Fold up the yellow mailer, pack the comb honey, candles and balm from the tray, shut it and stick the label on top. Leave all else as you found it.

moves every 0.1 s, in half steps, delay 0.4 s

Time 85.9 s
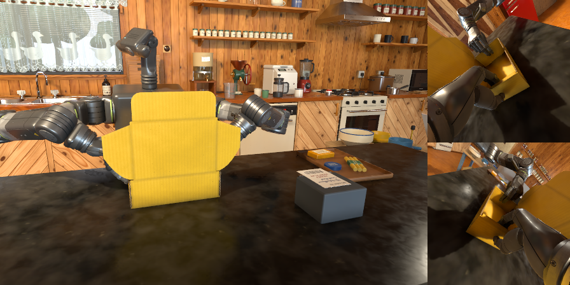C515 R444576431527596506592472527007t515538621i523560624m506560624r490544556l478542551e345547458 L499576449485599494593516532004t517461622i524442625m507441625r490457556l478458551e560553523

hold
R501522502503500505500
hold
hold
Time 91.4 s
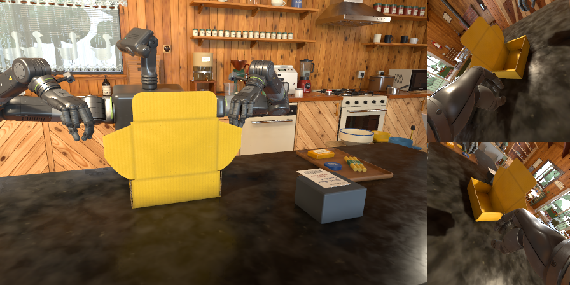C515 R408550446516598494591483462021t515529625i524564625m506565625r490540566l479539559e314537488 L520550481491599485553517583017t515469625i523437626m506438625r490460566l478461559e571542568

B483518500
R502496508498500501500 B473528499
B470531499
B475525500
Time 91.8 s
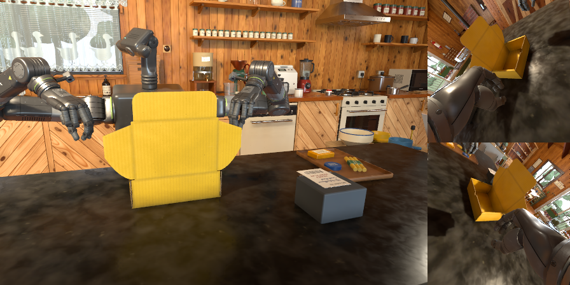C515 R408550446516598494591483462021t515529625i524564625m506565625r490540566l479539559e314537488 L520550481491599486553517583017t515469625i523437626m506438625r490460566l478461559e571542568

B487513500
hold
hold
hold
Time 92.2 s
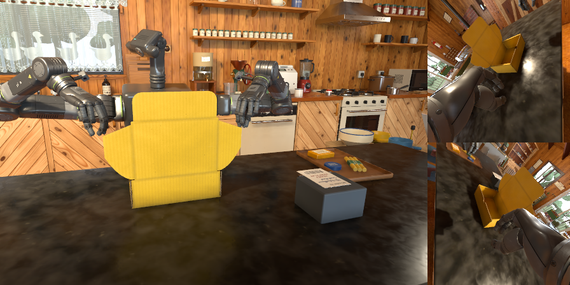C515 R416549461516598493591483462021t515529625i524564625m506565625r490540566l479539559e320537499 L528549496491598485553518583017t515469625i523437626m506438625r490460566l478461559e578542580

hold
L506496510498498501500
hold
hold
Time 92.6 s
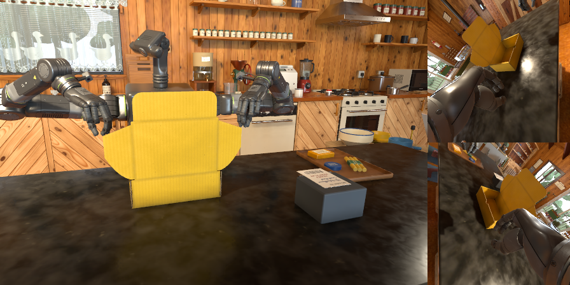C515 R415550460516598494591483462021t515529625i524564625m506565625r490540566l479539559e322537504 L528550495491599486554517583017t515469625i523437626m506438625r490460566l478461559e580542582

hold
hold
hold
L537504509510492494500t500502500i500499500m500498500
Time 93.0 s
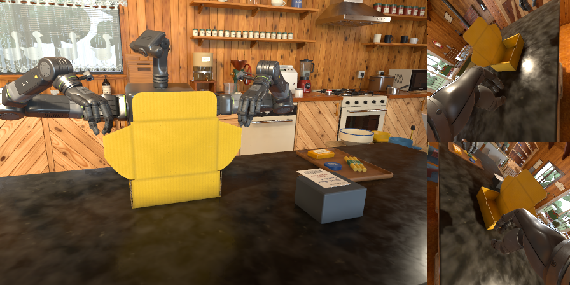C515 R416549462516598493591483462021t515529625i524564625m506565625r490540566l479539559e322537503 L529550497491598485553518583017t515469625i523437626m506438625r490460566l478461559e580542583

L576510517521482488500t500507500i500493500m500493500
L606514525524470486500t500513500i500488500m500488500
L612514529520464491500t500516500i500484500m500484500
L618516530510458494500t500517500i500483500m500483500
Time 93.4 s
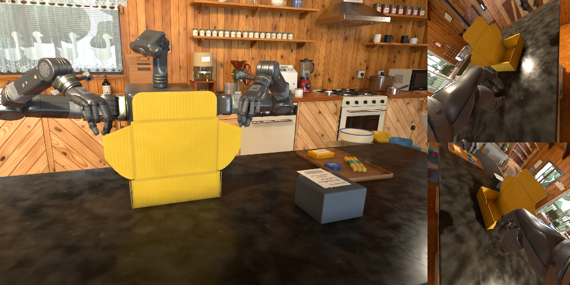C515 R416549462516598493591483462021t515529625i524564625m506565625r490540566l479539559e322537503 L530550497492599487552515584017t515469625i523437626m506437625r490460566l478461559e580542583

L621516531505454497500t500515500i500485500m500485500
L619516532502452499500
L619516532500452500500
L619518532499452498500
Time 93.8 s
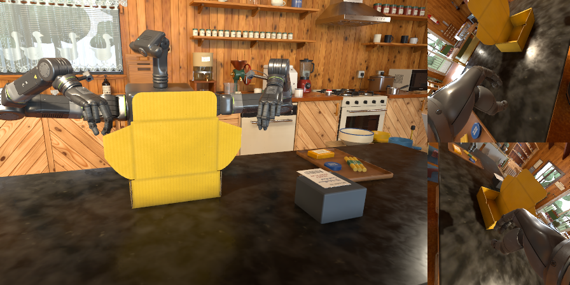C515 R416550461516598493591483462021t515529625i524564625m506565625r490540566l479539559e322537503 L552553502499600499532501595052t515487625i523419626m506419626r490460566l478461559e579543590

L618518530501452497500
L615526529502452499500
L611536527500454500500
L602544526499458498500
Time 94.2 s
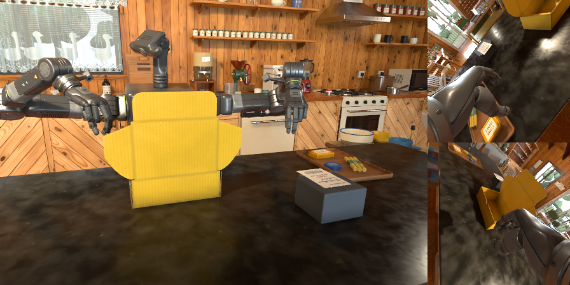C515 R416549462516598493591483462021t515529625i524564625m506565625r490540566l479539559e322537503 L575557508499600500501500600071t515496625i523410626m506410625r490460566l478461559e577544601

L589544523499462498500e494504522
L553528514501476497500e498506508
L521510504
hold
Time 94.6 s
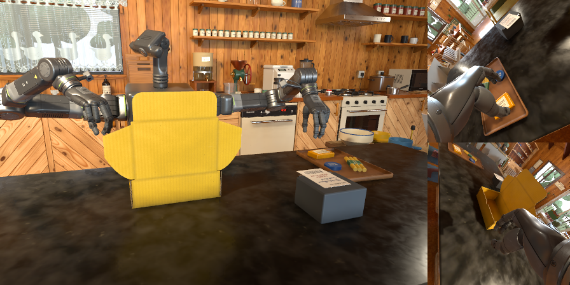C515 R416549462516598493591483462021t515529625i524564625m506565625r490540566l479539559e322537503 L597563513499600500471500596071t515496625i523410626m506410625r490460566l478461559e575544607

L497498499
hold
L501516502
L502550503500502500500
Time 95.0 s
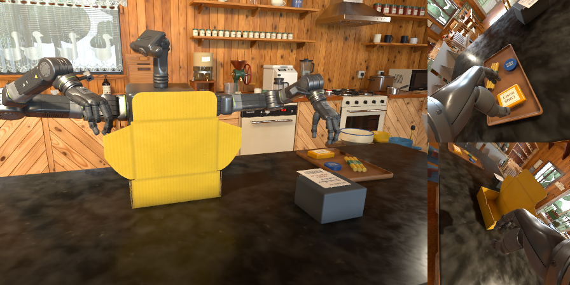C515 R416549462516598493591483462021t515529625i524564625m506565625r490540566l479539559e322537503 L604567515500600500460500592071t515496625i523410626m506410625r490460566l478461559e575544608

L503574505500504500500
L503576505
L502556503
L498528501
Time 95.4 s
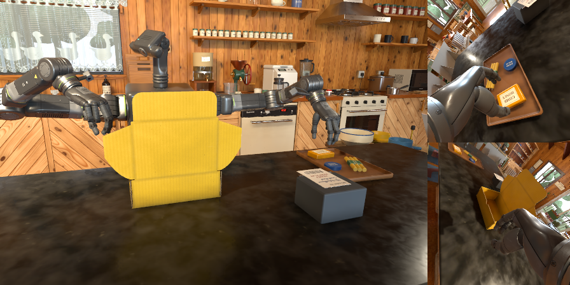C515 R416549462516598493591483462021t515529625i524564625m506565625r490540566l479539559e322537503 L604569515500600500461500592071t515496625i523410626m506410625r490460566l478461559e574544609

hold
hold
hold
hold
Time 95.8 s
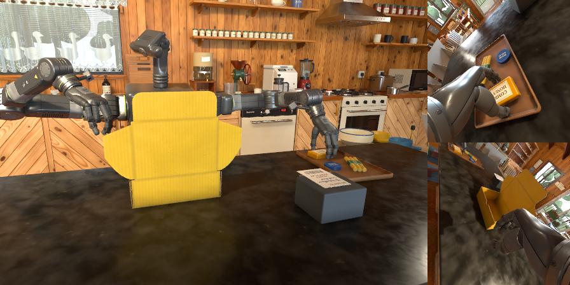C515 R416549462516598493591483462021t515529625i524564625m506565625r490540566l479539559e322537503 L605583516500600500462500593071t515496625i523410626m506410625r490460566l478461559e573544612

hold
L499496498
L501496497
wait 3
Lt500499500i500501500m500503500
Lt500493500i500507500m500508500
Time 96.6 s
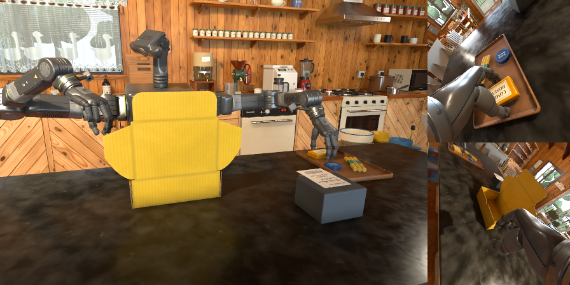C515 R416549462516598493591483462021t515529625i524564625m506565625r490540566l479539559e322537503 L605583516500600500462500593071t515496625i523410626m506410625r490460566l478461559e573544612

Lt500490500i500511500m500512500
Lt500490500i500511500m500512500
Lt500491500i500506500m500505500
Lt500501500i500500499m500501500
Lt501497500i500501500m500502499
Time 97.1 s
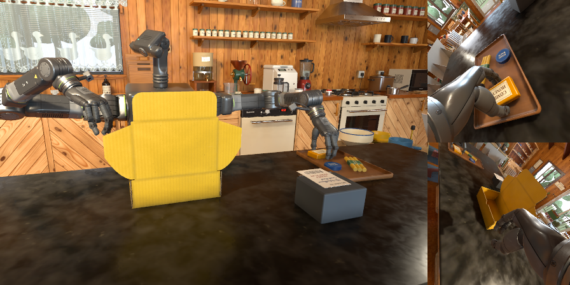C515 R416549462516598493591483462021t515529625i524564625m506565625r490540566l479539559e322537503 L605583516500600500462500593062t515492625i523415626m506416626r490460566l478461559e573544612

Lt501492499i500504499m500505498r500500497l501499498
Lt501488499i500505500m500506499
Lt500489499r500500497l501499497
Lt500488499i500507500m500507499r500500497
Ll500500498
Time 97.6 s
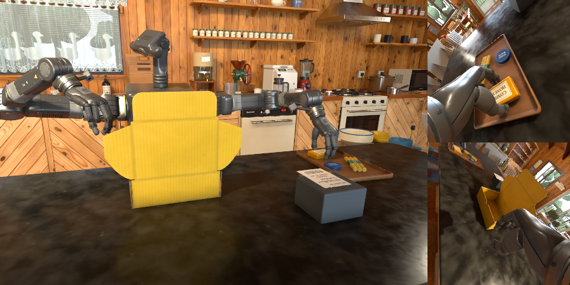C515 R416549462516598493591483462021t515529625i524564625m506565625r490540566l479539559e322537503 L605583516500600500462500593054t515490625i523420625m506421626r490460566l478461559e573544612

Lr500500497l500500498
Li499506499l500500498
L498480501r500499497l500499498
L498448501
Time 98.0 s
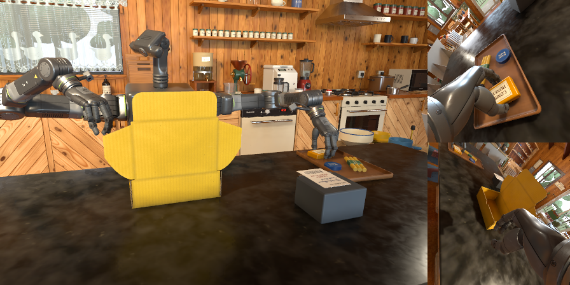C515 R416549462516598493591483462021t515529625i524564625m506565625r490540566l479539559e322537503 L605583516500600500462500593052t515488625i524422626m506422626r490460562l479460556e573544612

L493416495500502500500r500499498l500499498
L480400488500506500500
L458414473500516500500
L431446459500530500500r499499499l500499499
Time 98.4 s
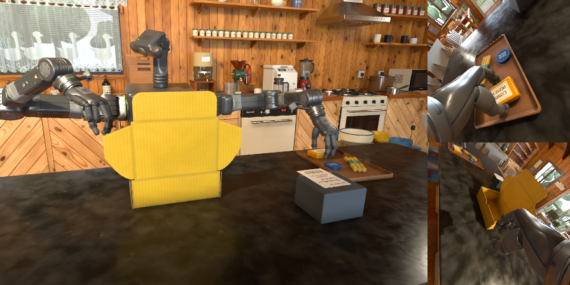C515 R416549462516598493591483462021t515529625i524564625m506565625r490540566l479539559e322537503 L605581516500600500462500593052t515489625i524422626m506422626r490459558l478460553e573544612

L410476445500540500500
L398488440500544500500
L396492437500544500500
L393492436501546502500
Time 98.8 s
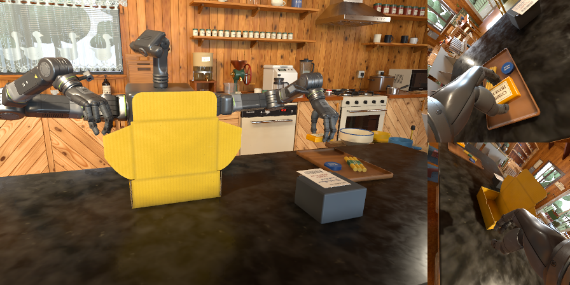C515 R416549462516598493591483462021t515529625i524564625m506565625r490540566l479539559e322537503 L598564511500600500471500596052t515489625i524422625m506422626r490458557l478459551e576544605

L393494436501546502500
L394492438500546500500e512494427
L394492438498544501500
L394490438498544501500
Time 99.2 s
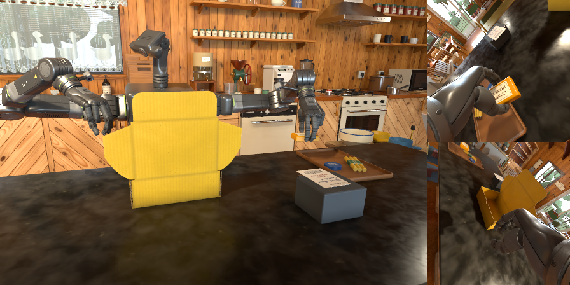C515 R416549462516598493591483462021t515529625i524564625m506565625r490540566l479539559e322537503 L581562501501600500497500600052t515489625i524422625m506422626r490458556l478458551e578544598

L394492438500544500500
L396492437500546500500
L394492438500546500500
L394492438499546503500e480492399
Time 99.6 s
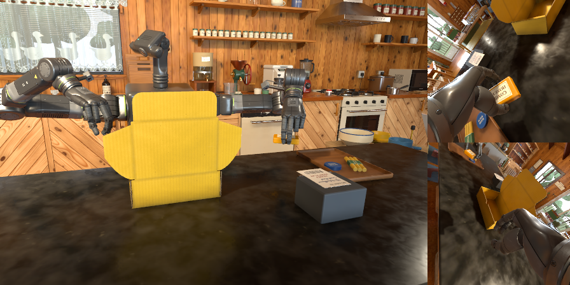C515 R416550461516599493591483462021t515529625i524564625m506565625r490540566l479539559e322537503 L561561489500600500527500596052t515489625i524422625m506422626r490458556l478458551e580543584

L395492440498544501500
L398492440498544501500
L393492441500544500500
L395492440500544500500
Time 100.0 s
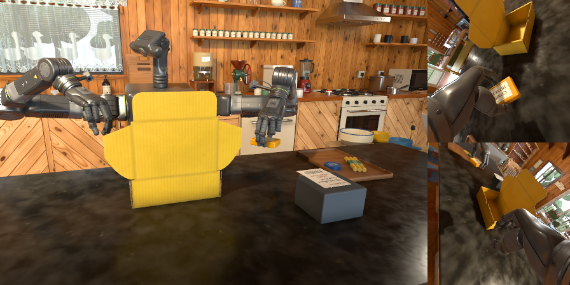C515 R416550461516599493591483462021t515529625i524564625m506565625r490540566l479539559e322537503 L540560476501600500555499584052t515488625i524422625m506422626r490458556l478458551e579543565

L395494440498542501500e440490396
L397496439498538501500
L397500439498532501500
L397502439500528500500
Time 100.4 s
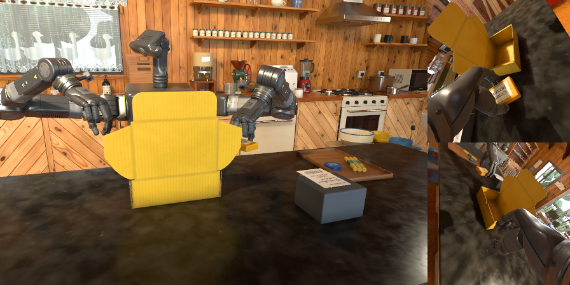C515 R416550461516599493591483462021t515529625i524564625m506565625r490540566l479539559e322537504 L520560464500600501577500564052t515488625i524422625m506422626r490458556l478458551e572542544

L399506442500524500500
L406506447500522500500e413490432
L430504461498516501500
L464500481
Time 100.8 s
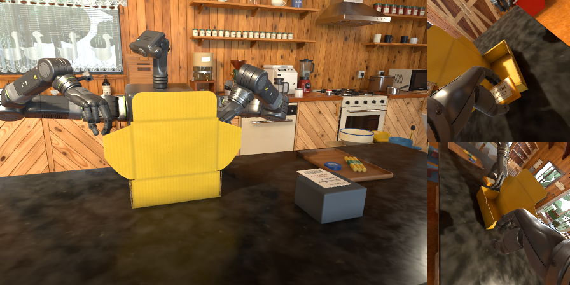C515 R416550461516598493591483462021t515529625i524564625m506565625r490540566l479539559e322537503 L497560451500600500591500541052t515488625i524422625m506422626r490458556l478458551e555540520

hold
L504498503
hold
L501502502
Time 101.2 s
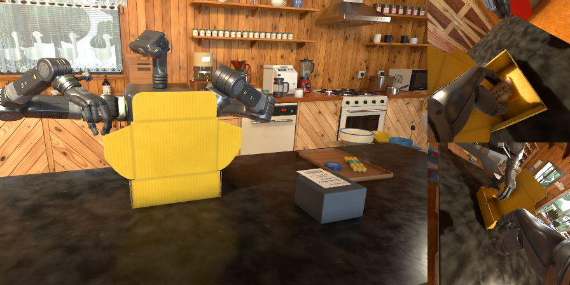C515 R416550461516598493591483462021t515529625i524564625m506565625r490540566l479539559e322537503 L483561442500600501595500530052t515488625i524422625m506422626r490458556l478458551e543539511

L501524502
L502548503
L503568505
L505572504
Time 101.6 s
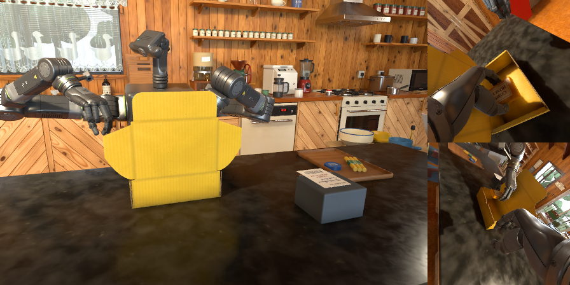C515 R416550461516598493591483462021t515529625i524564625m506565625r490540566l479539559e322537503 L483561442500600500595500530052t515488625i524422625m506422626r490458556l478458551e542539510

L504568503
L502556503e506526506
L501538502
L502522503
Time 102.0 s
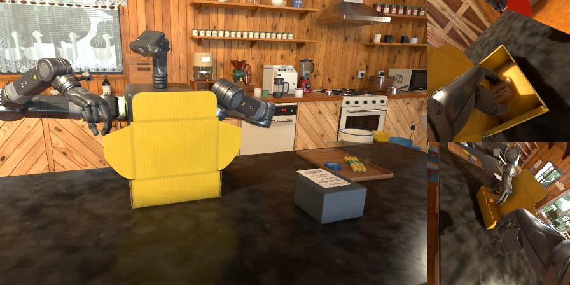C515 R416550461516598493591483462021t515529625i524564625m506565625r490540566l479539559e322537503 L483571442500600500595500530052t515488625i524422625m506422626r490458556l478458551e543544511

L501512502
L501506502
L501502502
hold
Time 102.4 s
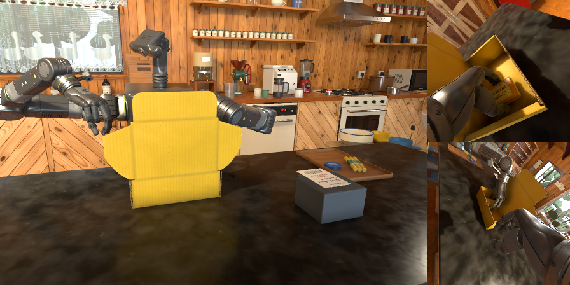C515 R416549461516598493591483462021t515529625i524564625m506565625r490540566l479539559e322537504 L483581442500600500595500530052t515488625i524422625m506422626r490458556l478458551e545550512

hold
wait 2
L503498505
hold
hold
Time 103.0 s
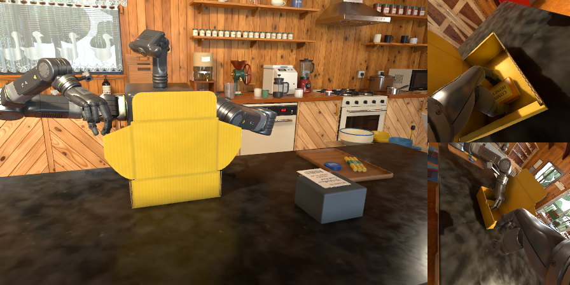C515 R416550461516598493591483462021t515529625i524564625m506565625r490540566l479539559e322537504 L483583442500600500595500530052t515489625i524422625m506422626r490458556l478458551e545551512

hold
Lt501491499i500504500m500505499r500499500
Lt500497500i500501500m500502500
Lt500501500i500499500m500499500r500501500
Lt500501500i500499500r500501500
Lt500501500i500498500m500498500
Lt500502500i500497500m500497500
Lt500504500i500496500m500496500
Lt500503500i500496500m500496500r500500501l500500501
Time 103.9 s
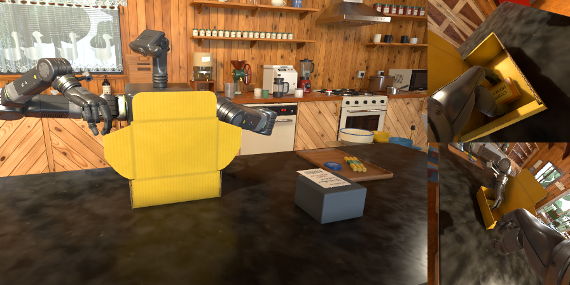C515 R416550461516598493591483462021t515529625i524564625m506565625r490540566l479539559e322537504 L484583443500600500595500530054t515490625i524421626m507421626r490458556l478458551e545551512

Lt500499500m500497500r500500503l500502503
Lr500501504l501503504
Lr500501507l501501503
Ll501500502
Lr500500504l500500502
